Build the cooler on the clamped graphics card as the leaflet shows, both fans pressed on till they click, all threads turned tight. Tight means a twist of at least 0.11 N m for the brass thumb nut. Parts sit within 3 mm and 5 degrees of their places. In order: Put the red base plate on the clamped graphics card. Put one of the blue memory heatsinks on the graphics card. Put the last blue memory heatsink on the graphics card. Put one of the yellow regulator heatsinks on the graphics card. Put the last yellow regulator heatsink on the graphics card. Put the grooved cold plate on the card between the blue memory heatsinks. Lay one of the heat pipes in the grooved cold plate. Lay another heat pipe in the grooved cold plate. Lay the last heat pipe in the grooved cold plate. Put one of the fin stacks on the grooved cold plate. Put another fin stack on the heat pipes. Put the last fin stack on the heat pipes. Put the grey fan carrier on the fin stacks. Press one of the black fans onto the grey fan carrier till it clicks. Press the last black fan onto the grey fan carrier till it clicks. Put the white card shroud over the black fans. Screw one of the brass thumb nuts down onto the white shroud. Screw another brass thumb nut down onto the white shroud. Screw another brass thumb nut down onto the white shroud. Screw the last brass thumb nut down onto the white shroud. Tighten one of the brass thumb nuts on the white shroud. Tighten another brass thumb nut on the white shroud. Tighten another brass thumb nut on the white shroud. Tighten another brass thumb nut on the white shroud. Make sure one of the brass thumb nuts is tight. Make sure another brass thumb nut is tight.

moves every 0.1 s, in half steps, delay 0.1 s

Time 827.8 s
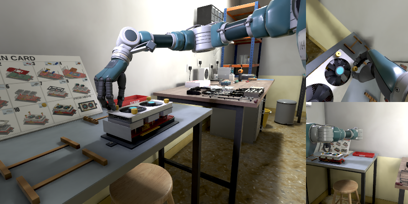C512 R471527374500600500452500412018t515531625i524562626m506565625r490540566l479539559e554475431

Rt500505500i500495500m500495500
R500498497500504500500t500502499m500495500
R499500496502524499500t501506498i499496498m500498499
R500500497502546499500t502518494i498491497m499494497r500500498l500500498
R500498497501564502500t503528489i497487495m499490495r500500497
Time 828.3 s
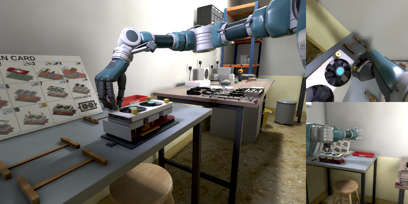C512 R471527373501600499444500417010t515533625i524558625m506559625r490540566l479539559e555474432

R500498497501572502500t505531486i497486494m499489494l501500497
R499498496500556503500i497485494m500488494r500500497
R497496497498530501500r500500497l501501498
Rt510529488l500500498
Rt511527488i496489495r500500497l500500498
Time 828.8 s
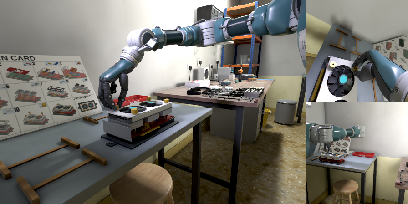C512 R472527373500600499415499447006t510537624i525555625m507560625r490540561l479540555e558469434

Rt511525490i496490496m498488495l500500498
R497498497503508500500t511522492i496492497m499490496r500501497l500501498e497490503
R497498500503532500500t512520493i497492497m499491496l500501498
R497498500501548502500r500501498l500501498
R497498500500538500500t513519493i498492497m499491496r500501498
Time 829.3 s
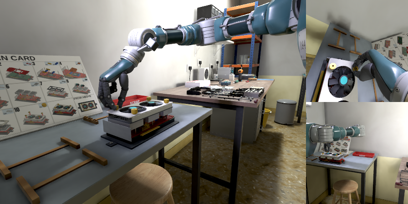C512 R472527373500600499409499459007t509535624i524555625m506560625r490541558l478541552e558467434

R497498500i498493497m499492496l500501499
R499498498500504500500t514519493i497491496m500493497r499501499
Rt513520493i497488496m500496499r499502499
Rt513523491i496486494m500495498
Rt513524490i496485494r500501500
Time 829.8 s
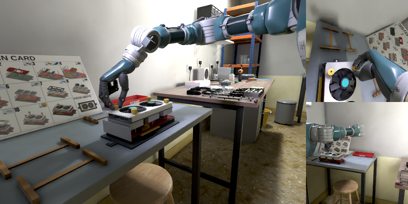C512 R472527374499600499405499470006t511536624i524558626m506556624r490543556l478542551e558467434

R499498496502520499500t514523491
R499498496502546499500i497486495m500496498
R499498496500546500500
R499498496501526502500t515522491i498487495
Rt510521492
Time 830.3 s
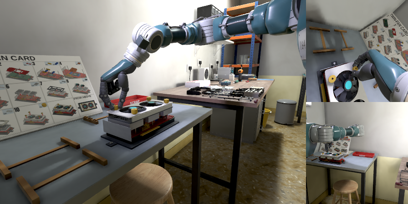C512 R472527373499600499400499493008t516535625i524557626m506558624r490543556l478542551e556468433

Rt508521492m500495498
Rt507521492
R497498497500508500500
R497498497500532500500e484498490
R497498497500548500500
R497498497500538500500
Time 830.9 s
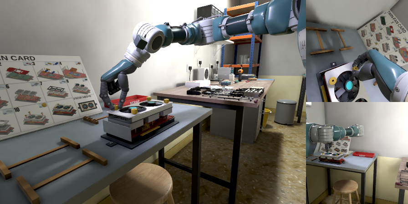C512 R472527373499600499400499506007t515535625i525556625m506558624r490543556l478542551e553467431

hold
R498498501502504499500t503521492m500492497
R500498503t500523490i497491496m500491496
R498498501502502499500t499524490i497490496
R500498503502520499500t499523490
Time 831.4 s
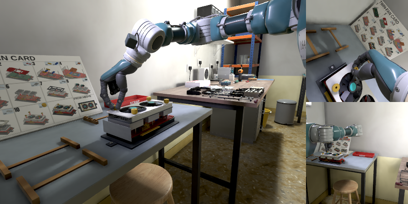C512 R472527373499600499401499517004t521537624i524554625m506559624r490543556l478542551e552468430

R500498503502546499500t498523490
R498500501502572499500t498522491i498491496e453500464
R498500504500590500500
R500500506502600499500t499521492i498494497
R502500506502602499500t496516493e439516434
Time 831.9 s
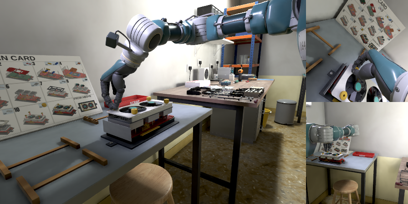C512 R471527372498600499422499562001t520539623i523551623m506561625r490543556l478542551e541469421

R504500505503576497500
R505500506503538497500
Rt498518493i499496499m499488495
Rt498520491i499494498m499486494
hold
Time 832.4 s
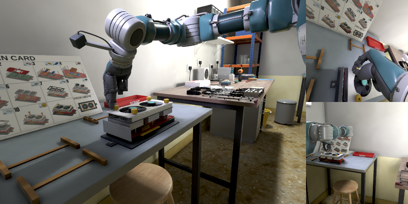C512 R470527373498600500454499589000t521543622i522549623m506560625r490543556l478542551e536470414

R503500500500500500500
hold
R504500499
hold
R502500499500500500500
hold
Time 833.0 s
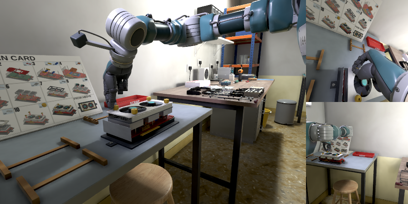C512 R470527373497600500454499589000t521543623i523552625m506560625r490543556l478542551e536470414

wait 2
Rt497516491
Ri497489495
Rt497514492
Rt496505496i499495498m500494497r500499502l500499501
Rt494489501i501507500m500503499r500499504l501499503
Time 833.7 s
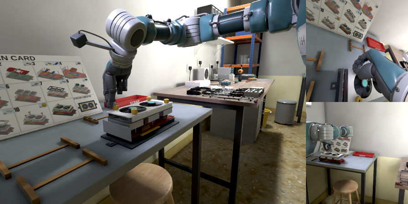C512 R469527373496600500454498589000t521547620i523556625m506557625r490543556l478542551e536471414

Rt494478503i501514501m500510500r500497507l501498507
Rt493475504i501514501m500511501r500498507l501499504
Rt494476504r500499505
Rt498492501i500502500m500502500l500500502
Rt500501500r500500502
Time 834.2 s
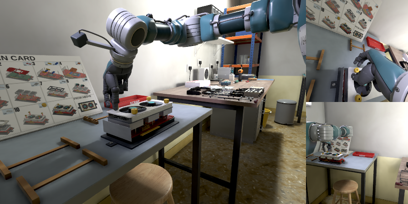C512 R470527373496600499454499589034t514520624i524570626m506568625r490540565l479540557e536471414

R502500499500494497500t501504500
R506500500502460496500t501503500l500500501
R510500502502422496500t501502500i500499499
R511498504502398499500e566482570
R507498502500392500500t500502501i500499500l501499501e571478568
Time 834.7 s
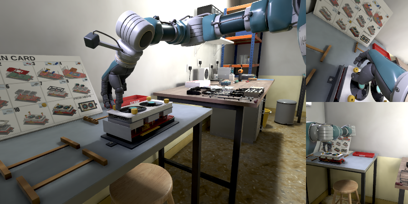C512 R471527373499600500421500561029t515524624i524569625m506568625r490540566l478540559e543469423

R502496499500390500500
R502498496500392500500
R500496497498400501500e547486536
R502498499498410501500
R499498498498418501500
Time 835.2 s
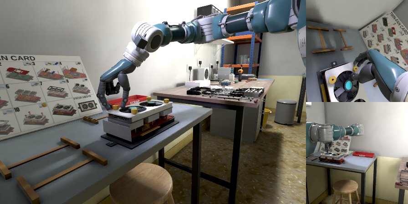C512 R472527373500600500402500478027t515526625i524568626m506568625r490540566l479539560e556464433

R499500498500422500500
R499498498500424500500
R500498497500422500500
R502500496500416500500e480566483
R502500499498412501500
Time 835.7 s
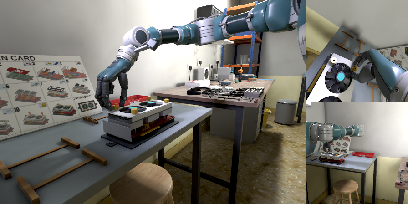C512 R471527373500600500437500422027t515526625i524568626m506568625r490540566l479539560e555471432

R503502497498420501500
R500498497500438503500
R502500496501464502500
hold
R502500499502496499500
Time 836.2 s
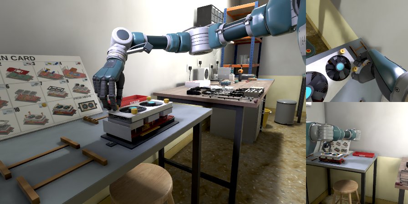C512 R471527373499600500477499403027t515526625i524568626m506568625r490540566l479539560e550477427

hold
hold
hold
Rt500506500i500493500m500496501
hold
Rt500506499i500493499m500495500
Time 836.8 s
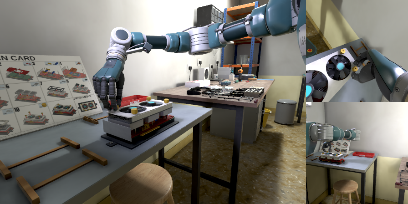C512 R471527373500600500478500403021t515529625i524565626m506566626r490540566l479539560e549477427

Rt500506499i500493499m500494499
Rt500501500m500494500
R502500496500506500500i499500500m500495500
R502500496500526500500t501505498i499497499m500499499
R502500499500548500500t502518494i498493498m500495497r500500497l500501498
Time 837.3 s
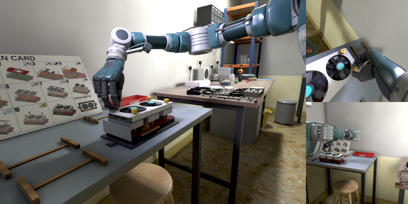C512 R471527373500600500475500403013t515531625i524559625m506559626r490540566l479539560e550477428

R502500499500570500500t503523492i498490497m500493496l501500497e538476531
R500498497500576500500i498490496r500500497l501500497
R500498494498554501500i498489496m500492496r500500497l501500497
R499498496498524501500m499491496r500500497
Rt507520493r500500497l500500498
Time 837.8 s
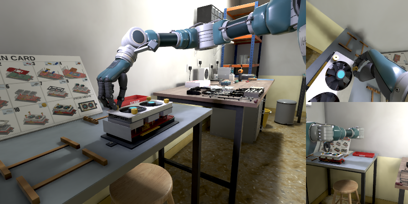C512 R472527373499600499432499427007t511535624i524556625m506559625r490540562l479539556e557472433

Rt508523491i497490496m499490495r500500497l500500498
Rt509526489i497489495m500489495l500500498
R499498498500514500500t509528488i497487495r500501497l500501498
R499498498502540499500t510528488
R497498497500548500500m499488494l500501499
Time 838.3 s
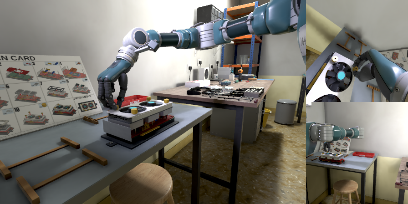C512 R472527373500600499427499431007t511535624i524556625m506558624r490540558l479540552e558471434

R497498497501530502500r500501499l500501499
hold
R497498500500502500500t514526489i497491495m500488494r499501499l500501499
hold
Rt515525490i497491496m500489495r500502499
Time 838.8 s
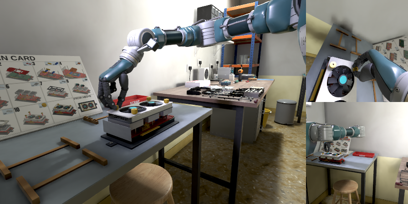C512 R472527373499600499416499446006t509535623i524555624m505558624r490542556l478541551e558469434

R500500497t515527488i497489495m500488494
Rt516527488
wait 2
R500500497500500500500
hold
Rt517527488m499487493
hold
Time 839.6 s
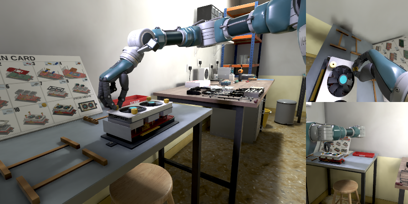C512 R472527373499600499416498445007t511535623i524555624m506559624r490543556l478542551e559470434

Rt516526489m499487494
Rt508513496i499495498m500494497
Rt499500500i500501500m501500500
Rt499499500m500501500
Rt500499500i500502500m500501500
Rt501499500i500502500m500502500
Rt501498500i500503500m500503500
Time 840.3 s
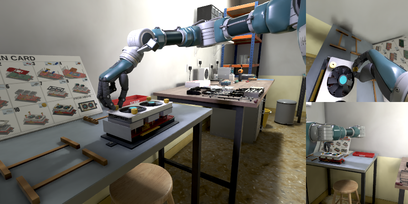C512 R472527373499600499416498445012t509533624i524558625m507561625r490543556l478542551e558470434

Rt504492500i500509500m500507500r500499502l500499501
Rt505492500i499510500r500498506l501498506
Rt504495501i500507501r500498504l500499504
Ri500502501r500497504l500499503
R502490499502500499500t501501500r500498504l500500502
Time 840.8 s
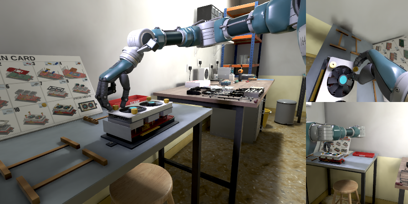C512 R472527373499600499416498446028t514525625i524568625m507568625r490540561l478540555e558470434

R500474500t501501500
R504460507502492499500
R514456519500480500500r500501501l500500502
R530464535500470500500r500501501
R542476548500466500500r500501501
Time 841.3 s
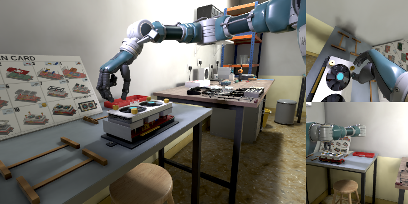C512 R474519377500600499423499436027t515526624i524567626m507568625r490540565l478540558e562467436

R547490557500462500500r500500501l501499501
R550498560500462500500e548510522
R550502560500462500500
R551504559502462499500
R549508558502462499500
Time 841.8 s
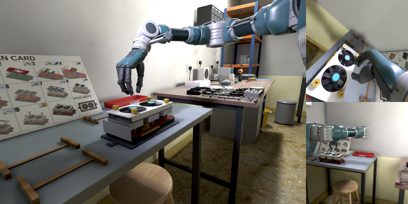C512 R487518392499600499447499415027t515526624i524567626m507568625r491540566l479539559e573470442

R549516558500462500500
R543524552500464500500
R536532541500468500500
R521534524502476499500
R509528511502484499500e495506497
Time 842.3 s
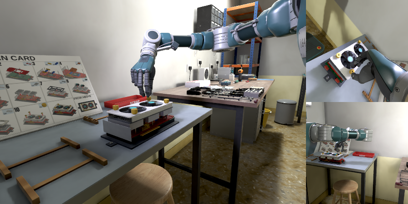C512 R496525404500600499473499404027t515526624i524567626m507568625r491540566l479539559e579475443

R504516502502490499500
R502506499
hold
R500498497501500502500
hold
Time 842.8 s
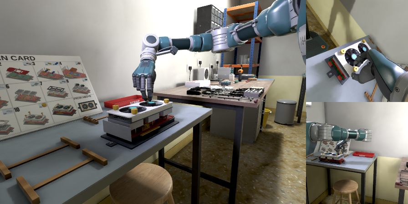C512 R496527405500600500477500403027t515526624i524567626m507568625r491540566l479539559e578475443

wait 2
Rt500501500i500499500
Rt500505500i500494500m500496501
R500500497t500505500
Rt500505500i500494500m500495500
Rt500505500i500494500m500494500
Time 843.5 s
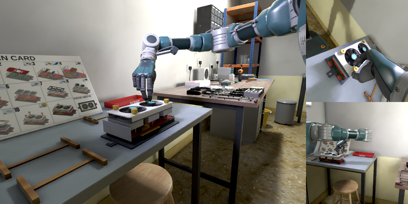C512 R496527405499600500477500403018t515530624i524562626m507565626r491540566l479539559e578475443

Rt500505500i500495500m500494500
R502500499500504500500t500502500m500495500
R502500499500524500500t501506498i499496498m500497498
R502500499500548500500t502518494i498492497m499493496r500501498l500501498
R502500499500570500500t503527489i497487495m499489494r500500497
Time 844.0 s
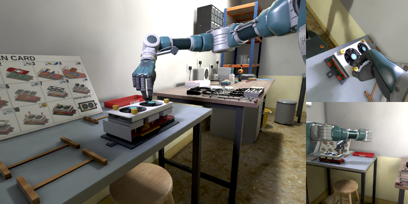C512 R496527405500600500467500405010t515533624i524557625m507560625r491540566l479539559e582475444

R500498497500576500500t504528488i497486495m499488494l501500497e550484512
R499496496498554501500t506528488i497485494m499486493r499500497l501500498
Rt508527488m499485493r500500497l500500498
Rt510527488i497488495r500500497l500500498
Rm500486493r500500497l500500498
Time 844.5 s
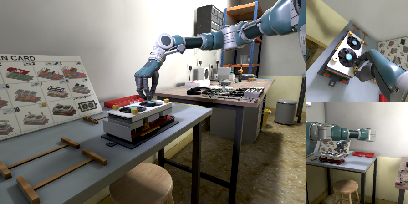C512 R497527405500600499432499427006t510536623i524554625m506559625r490540561l479540555e589473445

Rt511525489i497489495l500501498
R497498497500514500500t511524490i497490495m500487494r500501497l500501498
R499498498502542499500t510522491i497490496m499488494l500501498
R500496497500548500500t510522492i497491497m499489495
R500496497500530500500t511522492m498488495r499501499l500501499
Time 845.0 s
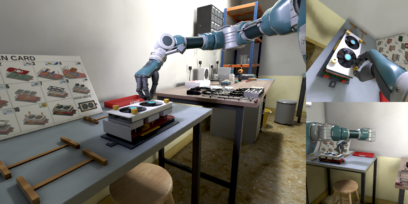C512 R496527405500600499420500439007t511536623i525554625m507560625r491541557l478541552e592471446

hold
Rt513521492r499502499
Rt513520493i497492496m500489495
R499498498501506502500t513518494i497493497m500490496
R499498498501528502500t513518494
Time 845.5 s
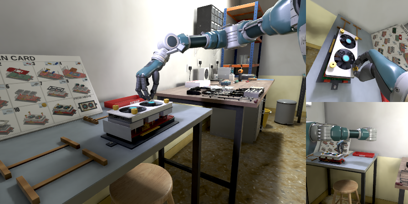C512 R496527405500600499416499446007t511535624i525554625m506559625r490542556l478542551e592471446

R499498498500548500500t513519493
R499496498500542500500
Rt506519493m500489495
Rt498516493i498492496m500486492
Rt496516493i498491496m500486492
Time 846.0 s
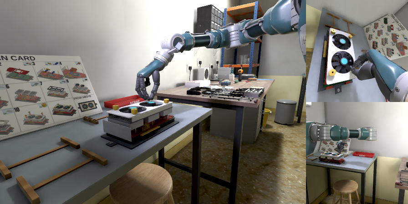C512 R496527404499600499405499467000t524541622i523552624m506559625r490543556l478542551e594471446

Rt495517493m499485492
R502498499500500500500t494516493m499486493
hold
hold
Rt494517493
R500498497500500500500
Rt493517493
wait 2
R500500497500500500500t492517493m498487494
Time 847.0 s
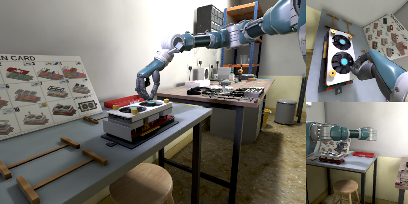C512 R496527403498600497405497468000t521540623i523550624m507558625r490543556l478542551e594471446

Rt492516493i498494497
Rt492517492i498493497
Rt492516492i498494497
Rt494513494i499495498m500489495
Rt497504498i500499499m500496498
Rt500498500i501502500m500501500
Rt500498500i500503500m499502500
Rt499498500i500504501m500502500
Rt499497500m500502500
